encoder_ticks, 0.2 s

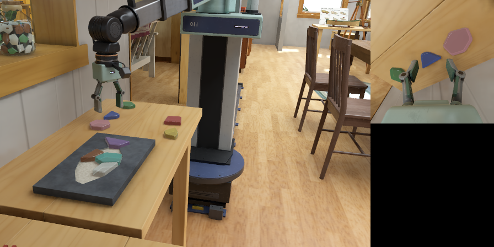R joints 19 77 140 118 0 -77 -77, 715 -223 40, 1 0 -100, 85 -53 0, 64. Torso joints 639. Camera 1594 184 357, -92 -17 -36, -20 98 4
2259,2925,140,118,2050,1175,1174,64,639

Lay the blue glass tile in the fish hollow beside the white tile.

2260,2921,140,118,2050,1177,1176,64,639
